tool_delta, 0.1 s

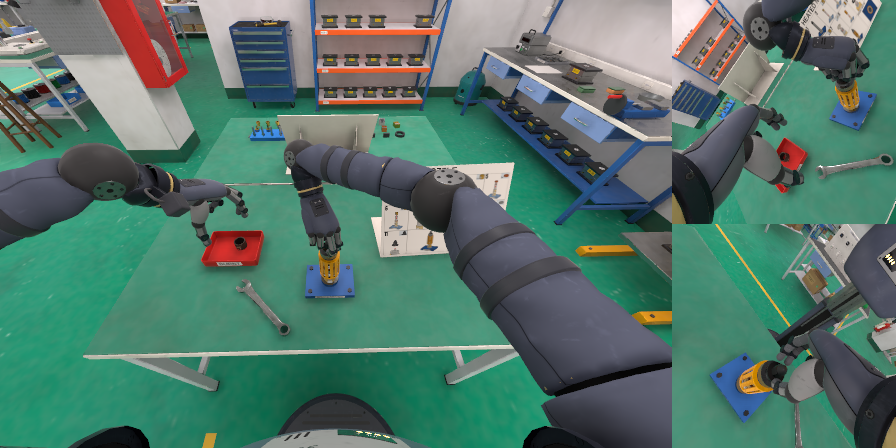R -19 480 367, 0 100 -1, 43 -1 -90, 30, tips 15 25 124, 24 70 126, 6 69 125, -10 40 66, -21 39 60. L -238 377 337, 0 100 0, -49 0 -87, 80, tips 15 1 125, 24 -94 126, 6 -94 125, -10 -41 67, -21 -39 60. Base. Head 0 48. Camera 686, 0 74 67, 100 0 0

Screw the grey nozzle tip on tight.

R502499500500501500501t500500500i500500500m500500500r500500500l500500500 L501499500t500500500i500500500m500500500r500500500l500500500 B500500500
